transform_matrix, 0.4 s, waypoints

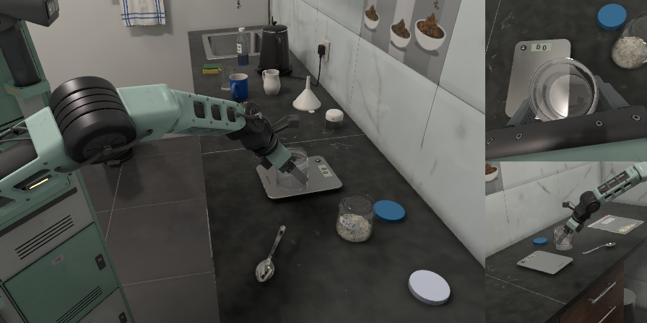R 531 596 111, 30 54 -79, 87 -49 0, 84. Camera 895 -84 659, -51 65 -56, 81 59 -4
matrix: 0.387 0.873 0.297 0.531 0.689 -0.488 0.535 0.596 0.612 -0.003 -0.790 0.111; gripper: 0.084

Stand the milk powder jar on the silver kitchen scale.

matrix: 0.345 0.899 0.269 0.479 0.706 -0.438 0.557 0.666 0.618 -0.002 -0.786 0.095; gripper: 0.080
